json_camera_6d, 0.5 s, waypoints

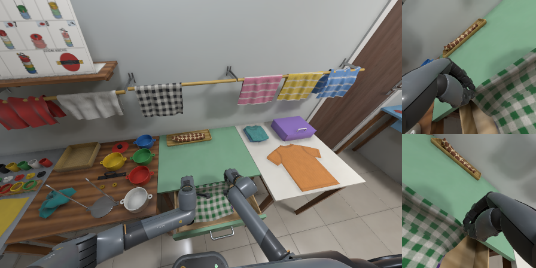R 156 277 802, -3 64 77, -18 -76 63, 0, tips 17 44 121, 24 55 123, 6 53 122, -14 43 56. L -60 306 776, -1 64 77, 18 75 -63, 0, tips 17 -43 122, 24 -55 124, 6 -53 123, -14 -43 56. Base. Head -6 45. Camera 1601, 0 -71 -70
{"right": {"position": [0.156, 0.277, 0.802], "rotation": [-0.984, 0.115, -0.136, -0.175, -0.760, 0.626], "gripper": 0.000, "thumb": [0.017, 0.044, 0.121], "index": [0.024, 0.055, 0.123], "middle": [0.006, 0.053, 0.122], "ring": [-0.014, 0.043, 0.056]}, "left": {"position": [-0.060, 0.306, 0.776], "rotation": [0.983, -0.134, 0.126, 0.183, 0.753, -0.632], "gripper": 0.000, "thumb": [0.017, -0.043, 0.122], "index": [0.024, -0.055, 0.124], "middle": [0.006, -0.053, 0.123], "ring": [-0.014, -0.043, 0.056]}, "base": [0.000, 0.000, 0.000], "head": [-0.098, 0.781]}

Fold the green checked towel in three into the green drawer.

{"right": {"position": [0.157, 0.287, 0.808], "rotation": [-0.984, 0.115, -0.136, -0.175, -0.760, 0.626], "gripper": 0.000, "thumb": [0.019, 0.062, 0.113], "index": [0.023, 0.045, 0.119], "middle": [0.006, 0.045, 0.118], "ring": [-0.013, 0.042, 0.057]}, "left": {"position": [-0.059, 0.317, 0.781], "rotation": [0.983, -0.134, 0.127, 0.184, 0.753, -0.631], "gripper": 0.000, "thumb": [0.020, -0.062, 0.113], "index": [0.023, -0.044, 0.119], "middle": [0.006, -0.046, 0.119], "ring": [-0.013, -0.042, 0.057]}, "base": [0.000, 0.000, 0.000], "head": [-0.099, 0.782]}
